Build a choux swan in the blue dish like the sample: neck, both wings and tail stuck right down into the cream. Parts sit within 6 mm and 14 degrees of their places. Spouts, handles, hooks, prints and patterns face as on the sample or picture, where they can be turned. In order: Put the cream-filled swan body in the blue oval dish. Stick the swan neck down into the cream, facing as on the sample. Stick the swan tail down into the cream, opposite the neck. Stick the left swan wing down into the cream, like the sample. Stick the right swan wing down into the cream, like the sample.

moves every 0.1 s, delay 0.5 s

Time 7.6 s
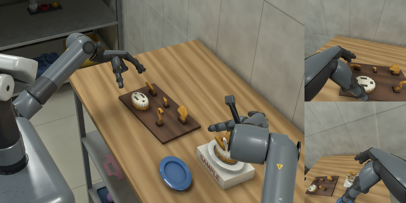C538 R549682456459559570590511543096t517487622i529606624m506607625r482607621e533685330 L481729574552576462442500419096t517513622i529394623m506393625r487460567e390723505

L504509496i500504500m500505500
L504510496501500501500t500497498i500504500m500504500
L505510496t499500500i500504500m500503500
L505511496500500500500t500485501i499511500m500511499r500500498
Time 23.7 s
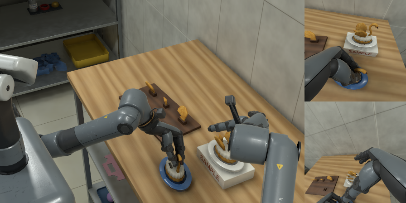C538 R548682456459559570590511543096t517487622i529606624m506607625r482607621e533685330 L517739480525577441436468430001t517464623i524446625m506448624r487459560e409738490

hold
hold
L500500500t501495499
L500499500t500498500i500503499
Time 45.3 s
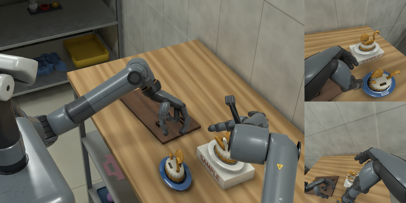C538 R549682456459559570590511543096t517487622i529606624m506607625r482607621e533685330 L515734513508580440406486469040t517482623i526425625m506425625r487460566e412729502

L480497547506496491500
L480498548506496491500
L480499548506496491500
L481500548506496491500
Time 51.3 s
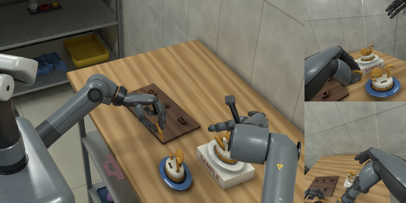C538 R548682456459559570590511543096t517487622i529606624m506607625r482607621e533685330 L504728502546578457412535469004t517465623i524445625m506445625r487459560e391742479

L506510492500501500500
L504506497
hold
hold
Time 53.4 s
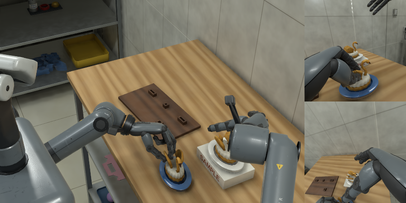C538 R548682456459559570590511543096t517487622i529606624m506607625r482607621e533685330 L510739485548575454412539472004t517465623i524445625m506445625r487459560e389745469

hold
hold
hold
hold
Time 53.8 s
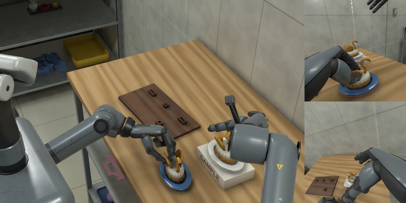C538 R548682456459559570590511543096t517487622i529606624m506607625r482607621e533685330 L510740485548575454412539472004t517465623i524445625m506445625r487459560e388745468

hold
Lt500496499i500504498m500501500
Lt500498500i500502500
L500499500t500501500i500499500m500500499
Li500499500m500499500
L501499500t500501500i500498500m500498500
L501498500t500502500i500497500m500497500
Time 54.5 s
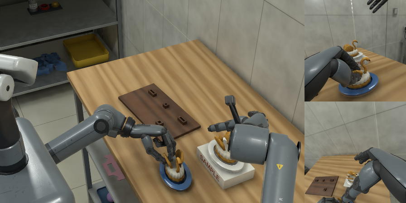C538 R549682456459559570590511543096t517487622i529606624m506607625r482607621e533685330 L510740485548575454412539472004t517465623i524445625m506445625r487459560e388745468

L500498500t500503500i500496500m500496500
L497498500t500506500i501492500m500492500r500501503
L495497500r500501505
L494492502t500502500m500496500r500501505
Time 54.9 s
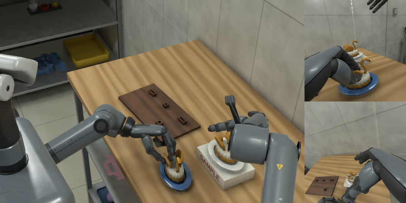C538 R549682456459559570590511543096t517487622i529606624m506607625r482607621e533685330 L510740485548575454412539472006t517467623i524444625m506444625r487459560e389745469

L492486505t500499500r500500504
L491481507
L491477510
L493472516r500500501
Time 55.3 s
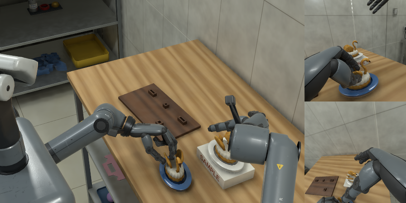C538 R549682456459559570590511543096t517487622i529606624m506607625r482607621e533685330 L510739485548575454412539472017t517471623i525438625m506438625r487459561e388745469

L494469522
L493470527
L491473529
L490478527500500499500
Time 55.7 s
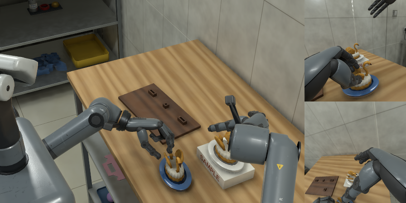C538 R549682456459559570590511543096t517487622i529606624m506607625r482607621e533685330 L506731488548575454412539472020t517471623i525435625m506436625r487460566e387744472

L490483523
L492489516
L495493510
L498497505
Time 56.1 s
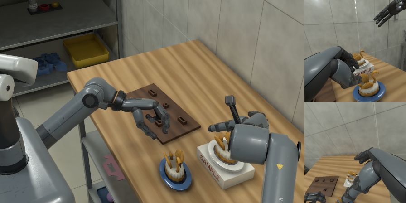C538 R549682456459559570590511543096t517487622i529606624m506607625r482607621e533685330 L502719499548575454412539472019t517471623i525435625m506436625r487460567e390741482

L499499501
hold
hold
Lt500503500i500498499m500497500
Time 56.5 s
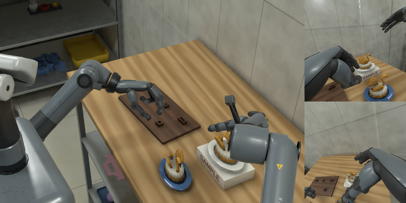C538 R548682456459559570590511543096t517487622i529606624m506607625r482607621e533685330 L499713507548575454412539472019t517471623i525435625m506436625r487460567e390739486

Lt500508500i501492499m500492500
Lt500513500i501487500m500487500
Lt500513500i501487500m500487500
Lm500492500
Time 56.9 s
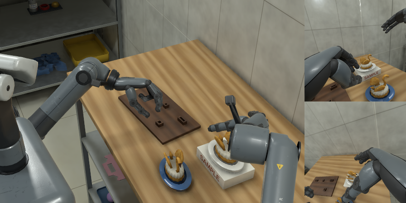C538 R548682456459559570590511543096t517487622i529606624m506607625r482607621e533685330 L499713507548575454412539472019t517471623i525435625m506436625r487460567e390738486

Lt500504500
hold
hold
hold
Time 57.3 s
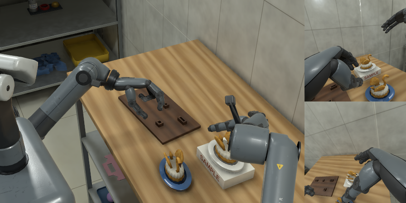C538 R549682456459559570590511543096t517487622i529606624m506607625r482607621e533685330 L499713507548575454412539472043t517482623i526423625m506423625r487460567e390738486

hold
hold
hold
hold
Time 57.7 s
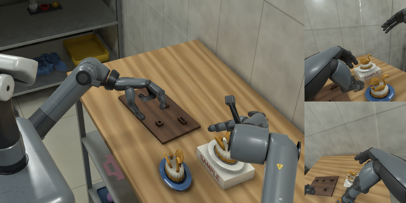C538 R549682456459559570590511543096t517487622i529606624m506607625r482607621e533685330 L499713507548575454412539472050t517487623i527420624m506420625r487460567e390738486

hold
hold
hold
hold
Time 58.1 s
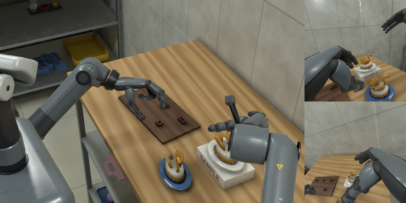C538 R549682456459559570590511543096t517487622i529606624m506607625r482607621e533685330 L499713507548575454412539472050t517487623i527420624m506420625r487460567e390738486

hold
hold
hold
hold
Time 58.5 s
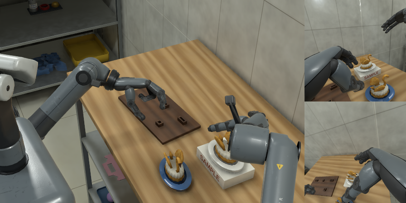C538 R549682456459559570590511543096t517487622i529606624m506607625r482607621e533685330 L499713507548575454412539472050t517487623i527420624m506420625r487460567e390738486

done
